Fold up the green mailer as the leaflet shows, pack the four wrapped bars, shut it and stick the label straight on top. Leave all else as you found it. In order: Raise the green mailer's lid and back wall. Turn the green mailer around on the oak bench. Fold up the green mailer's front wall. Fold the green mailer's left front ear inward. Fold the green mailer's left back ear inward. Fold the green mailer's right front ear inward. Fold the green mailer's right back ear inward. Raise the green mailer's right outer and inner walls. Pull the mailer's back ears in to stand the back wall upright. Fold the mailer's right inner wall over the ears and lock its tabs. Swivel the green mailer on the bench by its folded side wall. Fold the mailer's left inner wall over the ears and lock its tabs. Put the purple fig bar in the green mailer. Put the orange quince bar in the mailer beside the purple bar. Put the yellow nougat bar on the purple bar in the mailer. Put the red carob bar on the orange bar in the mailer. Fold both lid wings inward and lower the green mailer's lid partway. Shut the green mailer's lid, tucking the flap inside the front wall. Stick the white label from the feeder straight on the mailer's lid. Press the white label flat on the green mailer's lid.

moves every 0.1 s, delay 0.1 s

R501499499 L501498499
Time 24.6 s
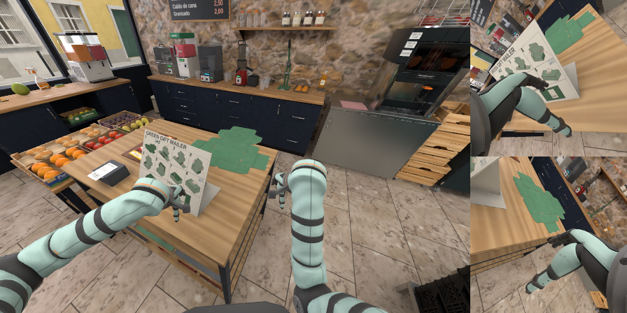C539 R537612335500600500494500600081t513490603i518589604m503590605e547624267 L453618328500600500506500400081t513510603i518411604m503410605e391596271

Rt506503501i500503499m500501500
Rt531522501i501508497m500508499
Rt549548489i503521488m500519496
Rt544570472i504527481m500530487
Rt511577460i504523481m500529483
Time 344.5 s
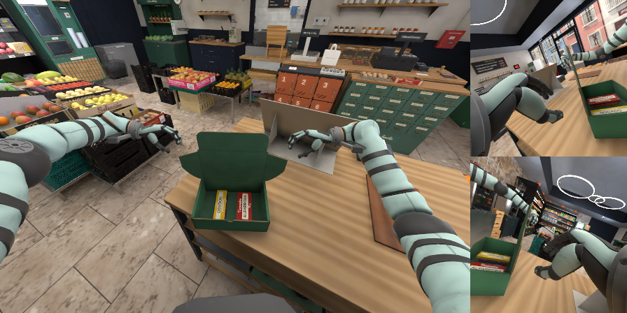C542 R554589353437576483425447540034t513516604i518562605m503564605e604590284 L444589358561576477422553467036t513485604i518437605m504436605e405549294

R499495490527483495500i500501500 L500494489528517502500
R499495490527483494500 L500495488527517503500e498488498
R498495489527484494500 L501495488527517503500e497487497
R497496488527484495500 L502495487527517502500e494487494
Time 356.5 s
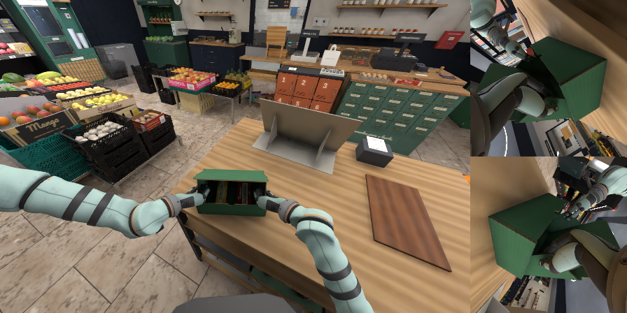C542 R525614329504538592400500505000t513532603i518542604m506542603e576629233 L470614332503539592400500504003t511470604i516455605m504454604e391547285

Rt506528485m501494498 Lt501506501i501492501m500492501
Rm501496499 Li501494500
Li501497500
Ri498482489m500493496
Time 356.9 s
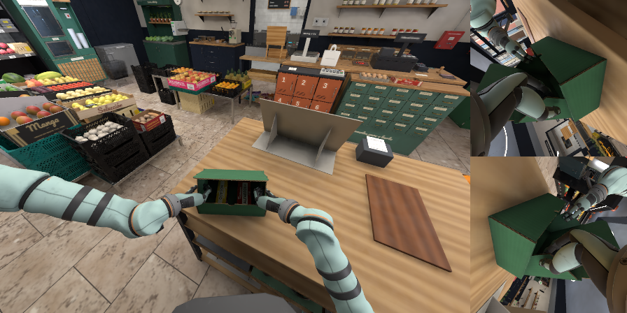C542 R525614329504538592400500505000t513532603i517542604m504542603e576629233 L470614332503539592400500504019t512477604i517446605m504445605e391547285

Lm500499500
hold
Rm502495498 L500498498
L500494489
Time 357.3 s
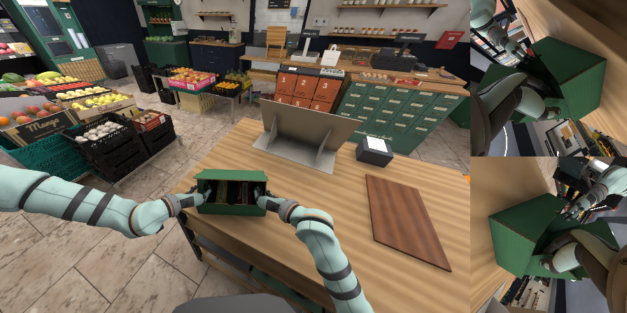C542 R525614329504538592400500505000t513532603i518542604m502542603e576629233 L470614332503539592400500504020t512477605i517444605m504444605e391547285

L499490479
Rm501493496 L498489475e493494493
L494489477498501499500e492490490
L479492485488501495500
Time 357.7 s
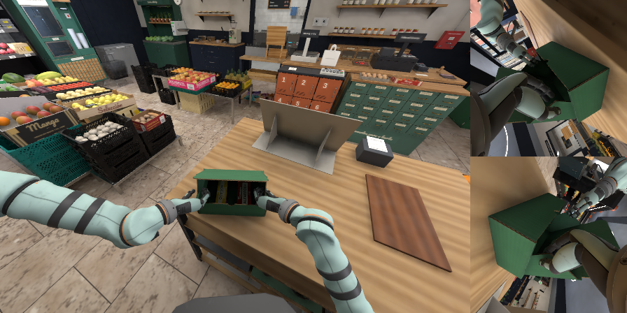C542 R525614329504538592400500505000t513533603i518542604m504543604e576629233 L469611325503539592400500504021t512477605i517444605m504444605e389545282

Rm500492496 L465495492478501491500
L463500496472502489500
L468505498471502489500
Rm499491495 L476507500475501491500
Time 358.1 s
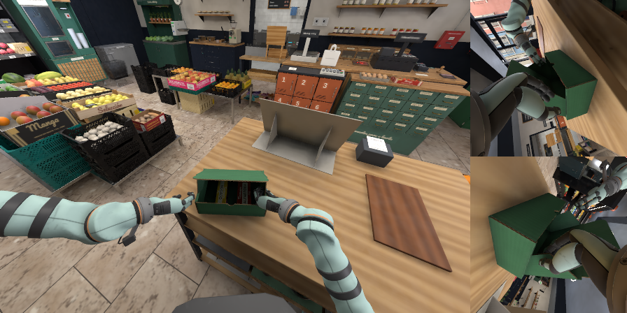C542 R525614329504538592400500505000t513532603i518542604m505542603e576629233 L458610319511562578401513504021t512477605i517444605m504444605e377538266

L482508501479501494500
L484508501481501495500
Rm498490494 L483509501479500493500
L482511501475501490500
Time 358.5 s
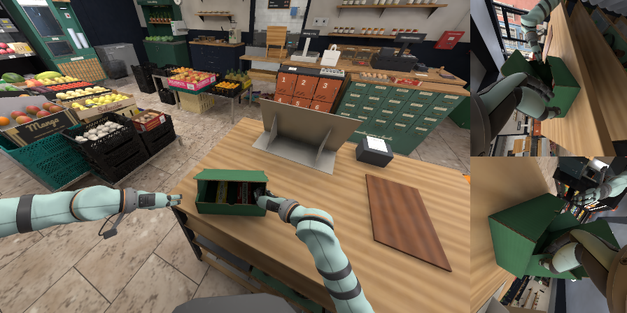C542 R525614329504538592400500505000t514532603i518542604m506542603e577629233 L449615319520583552403524499021t512477605i517444605m504444605e370550254

L480512501472501488500
Ri498483490m500493496 L480513501471501488500
L486510501478501492500
L494503500490501497500
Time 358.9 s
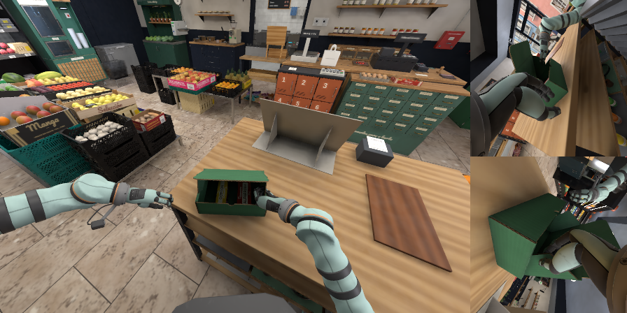C542 R525614329504538592400500505000t513532603i518542604m504542603e577629233 L442620318534592520407536489021t512477605i517444605m504444605e370560254

Ri498482489m499492496
hold
hold
Rm502496499
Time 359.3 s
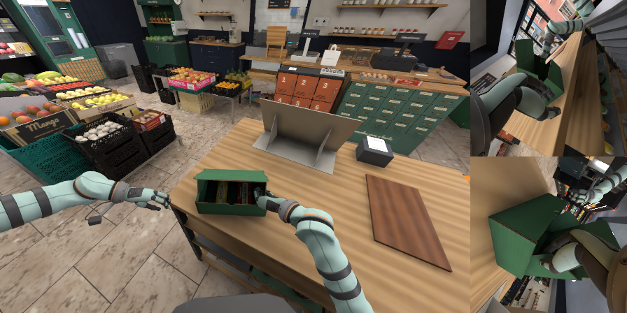C542 R525614329504538592400500505000t513532603i518542604m502542603e576629233 L439622318539592506409539485021t512477605i517444605m504444605e371561256

Rm502497499 L501499500
L502500500
Rm501494496
hold
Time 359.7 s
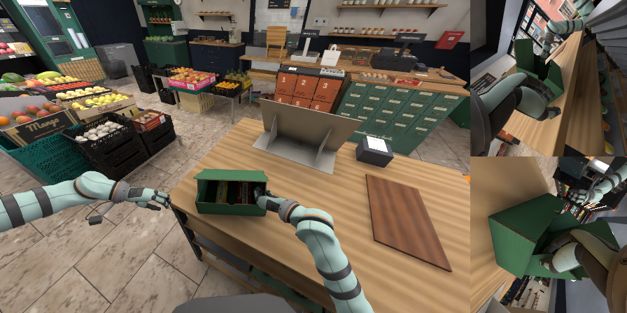C542 R525614329504538592400500505000t513533603i518542604m503543604e577629233 L439622318538592507409539485021t512477605i517444605m504444605e371561256

hold
Lt501500500i500499500
Lt515495500i501488501m500495502
Lt535479492i502468498m500476504
Lt542463479i504448486m500449496
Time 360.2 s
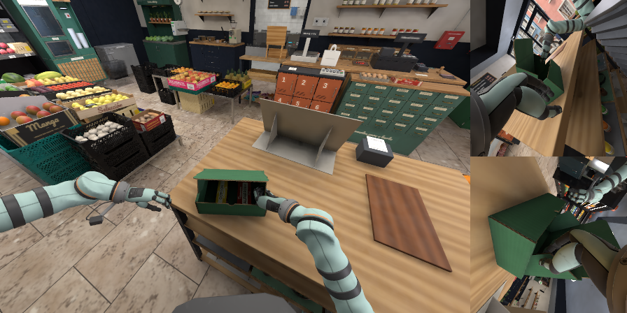C542 R525614329504538592400500505000t513533603i518542604m504543603e577629233 L439622318538592507409539485023t520475605i518438606m504441606e371561256

Lt529451466i504449477m500439484
Lt504452463i503470482m500452478
Lt491467474i501487489
Lt492484487i501495494
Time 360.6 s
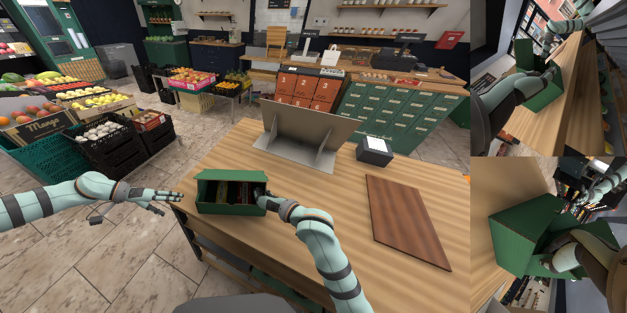C542 R525614329504538592400500505000t513533603i518542604m504543603e577629233 L439622318538592507409539485034t559430575i522386588m503381596e371561256

Lt494495497i500495495m500496496
L504500500t496498500
L517506501t497499500i500498498
L528511503m500500499
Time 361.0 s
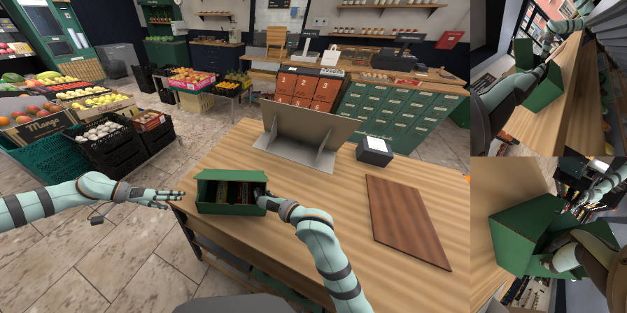C542 R525614329504538592400500505000t513533603i518542604m504543603e577629233 L441623318538592506409539485026t548414563i522379581m503371586e371561256

L529512504m500499499
L524510505m500500499
L517508506
L511507507
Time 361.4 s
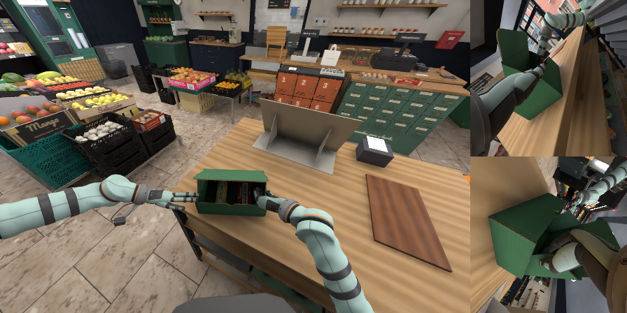C542 R525614329504538592400500505000t513533603i518542604m504543603e576629233 L452629321538592506409539485025t547413563i522379581m503371585e375567263

L505507506
L502506504
L501503502
hold
